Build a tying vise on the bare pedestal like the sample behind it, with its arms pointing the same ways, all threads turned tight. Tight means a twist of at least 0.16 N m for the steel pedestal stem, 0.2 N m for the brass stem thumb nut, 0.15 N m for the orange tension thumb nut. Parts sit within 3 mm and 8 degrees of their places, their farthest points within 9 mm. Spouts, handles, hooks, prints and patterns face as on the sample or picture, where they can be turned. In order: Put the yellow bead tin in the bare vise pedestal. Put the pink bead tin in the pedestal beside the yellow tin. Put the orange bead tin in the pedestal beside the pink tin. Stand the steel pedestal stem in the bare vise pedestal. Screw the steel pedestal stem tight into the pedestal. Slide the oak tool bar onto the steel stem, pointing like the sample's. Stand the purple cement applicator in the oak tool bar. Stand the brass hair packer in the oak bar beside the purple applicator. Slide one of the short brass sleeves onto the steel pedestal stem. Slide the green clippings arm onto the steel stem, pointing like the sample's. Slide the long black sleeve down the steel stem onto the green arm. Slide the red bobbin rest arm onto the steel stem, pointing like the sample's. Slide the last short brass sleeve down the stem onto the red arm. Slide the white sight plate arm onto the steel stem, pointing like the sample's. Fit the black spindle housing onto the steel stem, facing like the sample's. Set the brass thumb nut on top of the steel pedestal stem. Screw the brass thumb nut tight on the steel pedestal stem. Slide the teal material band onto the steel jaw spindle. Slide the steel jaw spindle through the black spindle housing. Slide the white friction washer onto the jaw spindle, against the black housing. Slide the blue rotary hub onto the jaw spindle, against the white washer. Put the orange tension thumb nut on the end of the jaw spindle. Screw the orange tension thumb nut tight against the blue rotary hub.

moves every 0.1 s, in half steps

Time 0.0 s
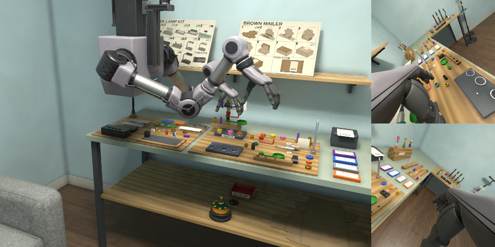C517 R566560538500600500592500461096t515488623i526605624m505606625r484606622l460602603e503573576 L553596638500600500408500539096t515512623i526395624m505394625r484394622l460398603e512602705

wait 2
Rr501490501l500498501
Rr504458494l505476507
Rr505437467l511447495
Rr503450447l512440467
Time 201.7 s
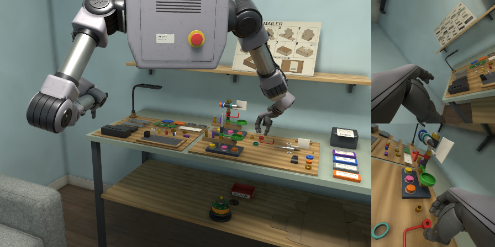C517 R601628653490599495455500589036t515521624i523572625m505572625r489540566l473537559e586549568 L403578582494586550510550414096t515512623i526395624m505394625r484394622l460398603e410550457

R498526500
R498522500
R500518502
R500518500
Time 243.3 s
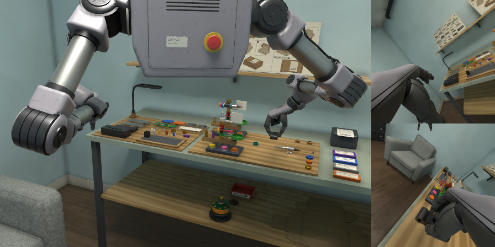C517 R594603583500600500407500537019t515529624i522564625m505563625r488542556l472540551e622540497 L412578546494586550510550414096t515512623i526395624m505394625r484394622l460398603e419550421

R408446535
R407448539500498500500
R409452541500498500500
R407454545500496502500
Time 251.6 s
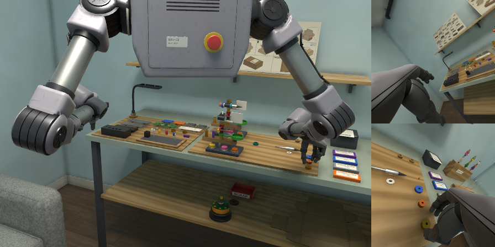C517 R631628565500600500589500546037t515521624i523573625m505573626r489540566l473537560e605556475 L412578547494586550510550414096t515512623i526395624m505394625r484394622l460398603e419550421

R498526500
R498522500
R500520500
R500518500
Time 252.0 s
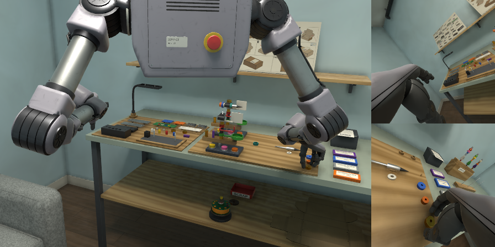C517 R631633565500600500589500546037t515521624i523573625m505573626r489540566l473537560e601558476 L412578547494586550510550414096t515512623i526395624m505394625r484394622l460398603e419550421

hold
R500504500
R500500500
hold
hold
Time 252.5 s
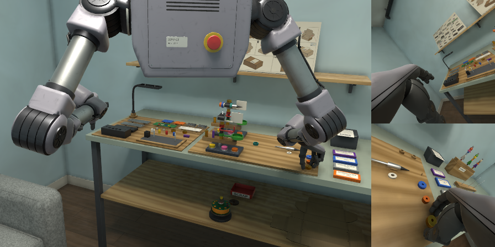C517 R631634565500600500589500546037t515521624i523573625m505573626r489540566l473537560e600559476 L412578547494586550510550414096t515512623i526395624m505394625r484394622l460398603e419550421

hold
Rt500504500i500497500m500496500
Rt500505500i500495500m500495500
Rt500505500m500495500
Rt500504500i500495500m500494500
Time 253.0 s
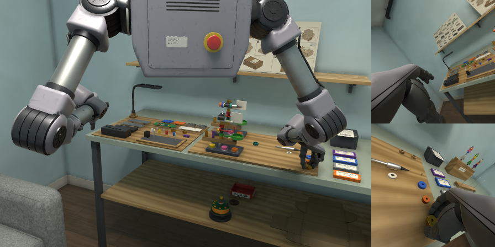C517 R631634565500600500589500546027t515526624i522568625m505568626r489540566l473537560e600559476 L412578547494586550510550414096t515512623i526395624m505394625r484394622l460398603e419550421

Rt500504500i500495500m500494500
Rt500504500i500495500m500494500
Rt500504500i500495500m500494500
Rt500499500i500495500m500500499
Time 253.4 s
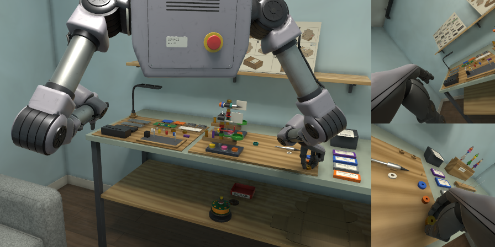C517 R631634565500600500589500546020t515528625i522563626m505563626r489540566l473537560e600559476 L412578547494586550510550414096t515512623i526395624m505394625r484394622l460398603e419550421

Ri499494500
Rt501506498i500499499m500496498
Rt501512497i500498498m500493498r500500498l500500498
Rt501510498i500500499m500495499r500500497
